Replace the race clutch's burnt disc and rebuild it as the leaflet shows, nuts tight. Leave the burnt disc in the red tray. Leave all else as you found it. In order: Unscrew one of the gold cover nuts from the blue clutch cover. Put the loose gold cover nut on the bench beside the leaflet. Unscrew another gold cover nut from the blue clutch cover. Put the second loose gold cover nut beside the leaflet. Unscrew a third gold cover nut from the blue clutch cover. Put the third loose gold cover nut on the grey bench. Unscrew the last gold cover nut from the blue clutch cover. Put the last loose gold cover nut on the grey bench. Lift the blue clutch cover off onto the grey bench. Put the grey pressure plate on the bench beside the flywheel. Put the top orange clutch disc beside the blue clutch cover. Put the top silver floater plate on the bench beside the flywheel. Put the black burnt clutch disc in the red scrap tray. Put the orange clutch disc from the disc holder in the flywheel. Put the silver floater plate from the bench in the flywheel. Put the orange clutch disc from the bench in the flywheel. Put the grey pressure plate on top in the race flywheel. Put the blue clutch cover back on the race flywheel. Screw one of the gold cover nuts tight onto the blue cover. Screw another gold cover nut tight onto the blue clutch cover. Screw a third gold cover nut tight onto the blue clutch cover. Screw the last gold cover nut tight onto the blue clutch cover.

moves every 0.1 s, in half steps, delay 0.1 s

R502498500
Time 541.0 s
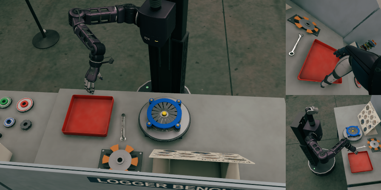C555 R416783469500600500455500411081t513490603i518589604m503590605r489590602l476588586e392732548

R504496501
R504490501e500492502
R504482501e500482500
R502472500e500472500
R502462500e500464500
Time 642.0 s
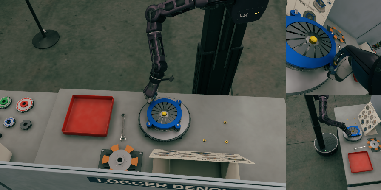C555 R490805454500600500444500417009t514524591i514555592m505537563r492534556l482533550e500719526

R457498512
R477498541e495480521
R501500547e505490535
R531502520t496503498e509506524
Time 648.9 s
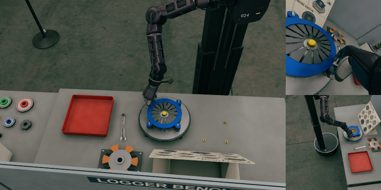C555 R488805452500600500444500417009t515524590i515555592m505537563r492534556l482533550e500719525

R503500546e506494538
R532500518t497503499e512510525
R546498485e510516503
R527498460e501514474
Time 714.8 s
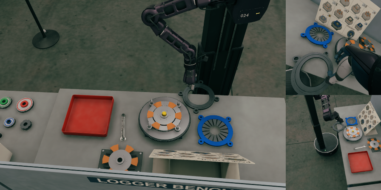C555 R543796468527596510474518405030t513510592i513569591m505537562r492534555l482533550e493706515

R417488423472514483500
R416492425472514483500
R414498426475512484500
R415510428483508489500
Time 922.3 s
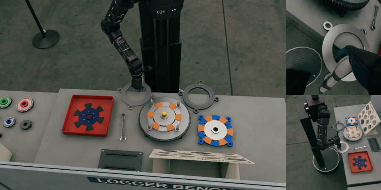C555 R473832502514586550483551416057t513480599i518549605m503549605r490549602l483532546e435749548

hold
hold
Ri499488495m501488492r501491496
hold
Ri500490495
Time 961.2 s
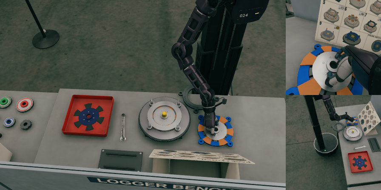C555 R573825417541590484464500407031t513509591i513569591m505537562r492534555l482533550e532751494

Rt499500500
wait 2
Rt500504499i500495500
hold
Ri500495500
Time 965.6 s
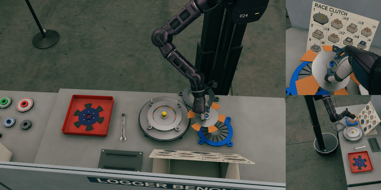C555 R553794423541590484464500407023t516516592i513565592m505538553r491536547l482535543e503727499

R400496529e455432521
R399496527e462436523
R401496527e468440518
R401496527
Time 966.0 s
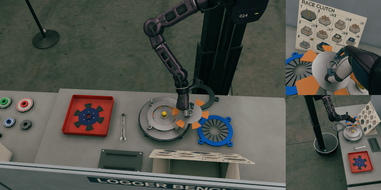C555 R535794427541590484464500407023t516516592i513565592m505538553r491536547l482535543e497718502

R402496528
R400496529
R399496527t500527486
R407498524
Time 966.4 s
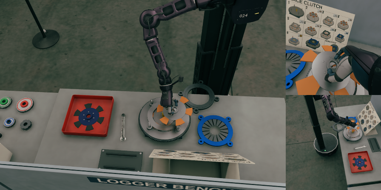C555 R513794433541590485465500406023t516516592i513565592m505538553r491536547l482535543e492708508

R438506517
R475518507
R499524503
R504522499
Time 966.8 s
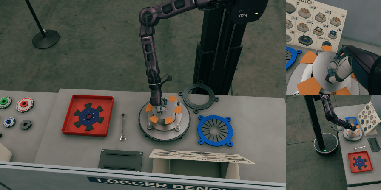C555 R505797435541590484464500407023t514516592i513565592m505538553r491536547l482535543e493710510

R504514500
hold
hold
hold
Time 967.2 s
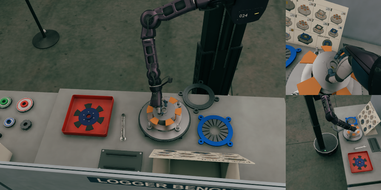C555 R505799435541590484464500407023t514516592i513565592m505538553r491536547l482535543e494712510

hold
hold
R502494499
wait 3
R503506501
R503516501
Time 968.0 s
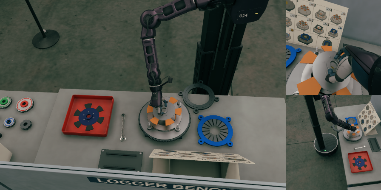C555 R505799435541590484464500407023t514516592i513565592m505538553r491536547l482535543e494712510

R504522500
R504520500
R505516502
R503512503
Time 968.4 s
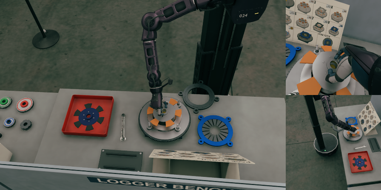C555 R506803435541590484464500407023t514516592i513565592m505538553r491536547l482535543e496716510

R503508501
R500506500
R500506500
R503506501
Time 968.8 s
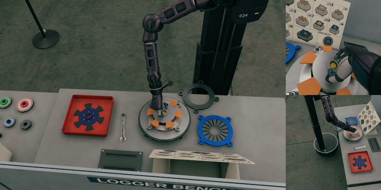C555 R506805435541590484464500407023t514516592i513565592m505538553r491536547l482535543e496718509

hold
hold
hold
R503502501
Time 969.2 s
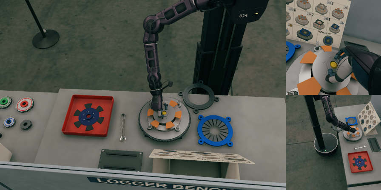C555 R506807435541590484464500407023t514516592i513565592m505538553r491536547l482535543e497719509

R503506501
R503510501
R503508501
R501508502
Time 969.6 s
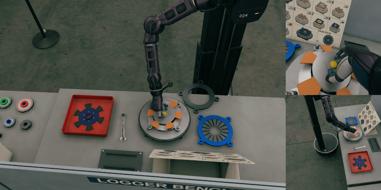C555 R506808435541590484464500407023t514516592i513565592m505538553r491536547l482535543e498721509

R501506502
R501504502
R501504502
hold
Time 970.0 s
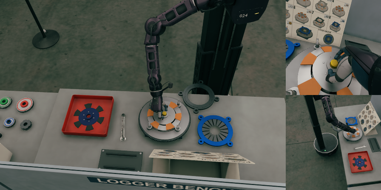C555 R506810435541590484464500407023t514516592i513565592m505538553r491536547l482535543e499722509

hold
hold
R503502501t500515494i503484494
Rt499500500i500499500
Rt500498500i500502500
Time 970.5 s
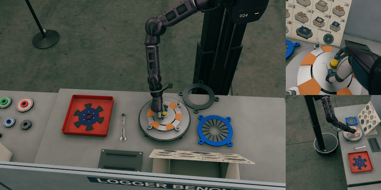C555 R506810435541590484464500407023t514516592i513565592m505538553r491536547l482535543e499723509

Rt499495500i499505500
Rt498491500i499508502m500499502r500500501l500500501
Rt498493499i499507502m500499505r500497503l500500503
Rt499497499i500501499m500498506r500498505l500499503
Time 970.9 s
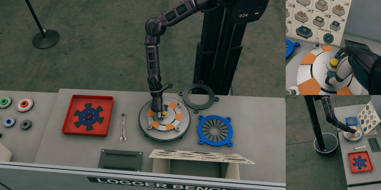C555 R506811435541590484464500407032t512510592i512571593m505537554r491536547l482535543e499723509

Rt500501500i500499500m500500507r500499508l501498506
Rt501507500i501493499m500500504r500500505l501498504
Rt501501499i500499499r500499502l500500502
R504500499m500500503r500500501l500500501
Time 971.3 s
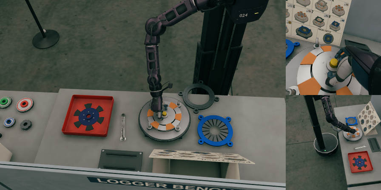C555 R506810436541590484464500407028t512512592i513568593m505536559r491533555l482533549e499722509

hold
Rm500501504
Rm500501504
R504500499m500501504
R504498499m500501505
R506492498
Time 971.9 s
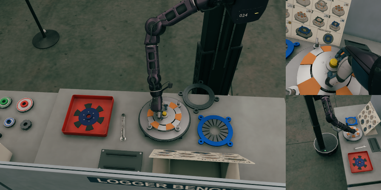C555 R505810436541590484464500407031t513509591i513570592m506536561r492534555l482533550e499722509

R506488498m499501504
R505480496
R503470497
R502454499m500500498
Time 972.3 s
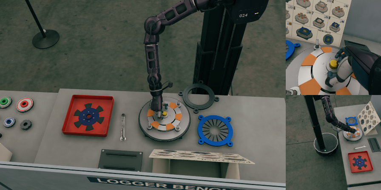C555 R506808435541590484464500407031t513509591i513570592m505537565r492534555l482533550e498720509

R501438502m501500497
R503442501
R504466500
R504488499
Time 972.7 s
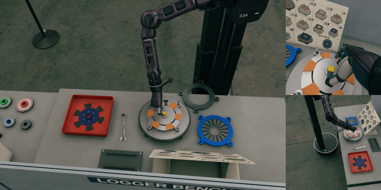C555 R506798436541590484464500407032t513509591i513570592m505537563r491534555l482533550e494711510

hold
hold
hold
hold
hold
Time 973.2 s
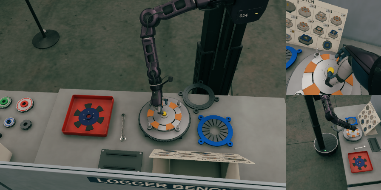C555 R506797435541590484464500407032t513509591i513570592m506537563r491534555l482533550e493710510

R503500501
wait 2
R521490516507496506500
R544482532513494512500
R559476544518492514500e483436477
R565480548521492516500
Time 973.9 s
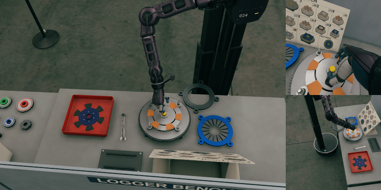C555 R509796438538592489466502406032t513509591i513570592m506537563r491534555l482533550e492706510

R569488553518490514500
R576498561515490511500
R579504568514490510500
R581508572514492510500
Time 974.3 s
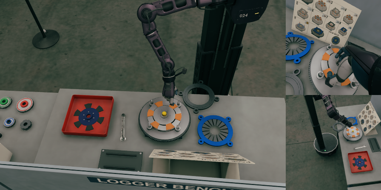C555 R524793451529596503471511405032t513509591i513570592m506537563r491534555l482533550e490698506

R582508572514492510500
R584510569514492510500
R584510569514490510500
R581510568514490510500
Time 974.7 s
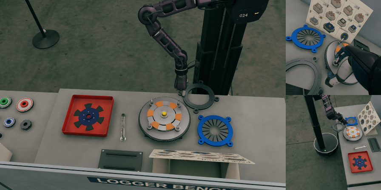C555 R539795465522597513475518405032t513509591i513570592m506537563r492534555l482533550e492707511

R582510570514492510500
R582512570513492512500
R578516565513492512500
R571524559514490510500
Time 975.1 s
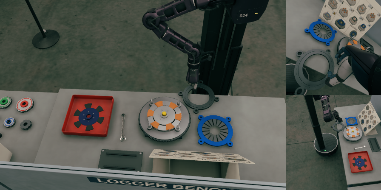C555 R554797479514597522479525405032t513509591i513570592m506537563r491534555l482533550e499722520

R551542545513492506500e539556519
R530560529509494501500
R513574517508496499500
R506576511507496497500
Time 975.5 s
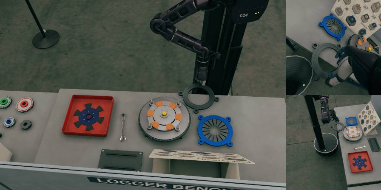C555 R562804486509595529482531406032t513509591i513570592m506537563r491534555l482533550e505730522

R504552505
R503522503
hold
hold
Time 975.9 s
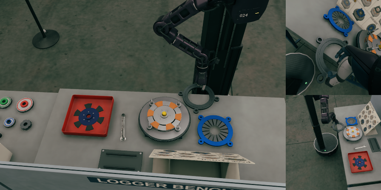C555 R563815488510594533485534407032t513509591i513570592m506537563r492534555l482533550e509734523

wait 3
R501500497
hold
hold
Rt502498506i506492505m499497504r500498506l501499496
Rt503490507m499502509r500502510
Rt502490506i505492504m499503510r499503511
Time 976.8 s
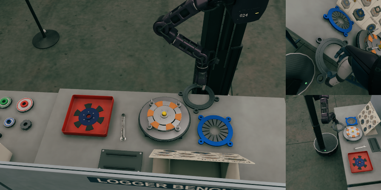C555 R563815488510594533484534407031t514508594i516567594m505535565r492532558l482533548e508734523

Rt501489504i501491503m500503509r499505511
Rt500491503i500491502m500501507r499503509
Rt499492503i499491502m500500506r500501507
Rt499493502i499491502m500500506r500500506
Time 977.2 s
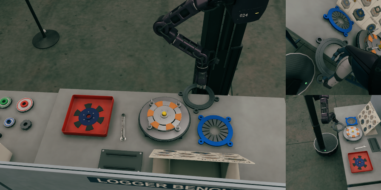C555 R563815488510594533484534407040t515494600i518555599m505538577r491537573l483532546e508734523

Rt499493501i499491501m500500506r500500506
Rt499493500i499491501m500500506r500500506
Rt499493499i500492500m499500506r500501506
Rt499493498i500497501m499501506r500501506
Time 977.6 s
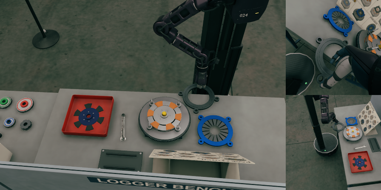C555 R563815488510594533484534407043t514486601i517546600m505539584r491537579l483532546e508734523

Rt499494498i500501503m500501506r500501506
Ri500503503m500502506r500502506
Rt500498499i500504503m500502506r500502506
Ri500504502m500503506r500503506
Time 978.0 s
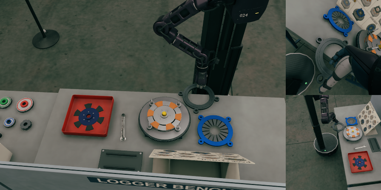C555 R563815488510594533484534407051t513480599i517546604m504540593r491539588l483532546e508734523

Rm500503506r500503505
Rm500503505r500503505
Rm499504505r499503505
Rm499504505r499503505
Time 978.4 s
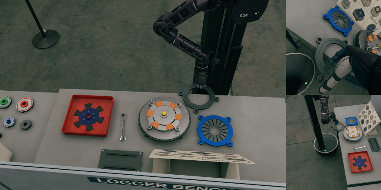C555 R563815488510594533484534407055t513479599i517549605m504544599r491542594l483532546e508734523

Rm499504505r499504505
Rm500503504r500504504
Rr500504504
hold
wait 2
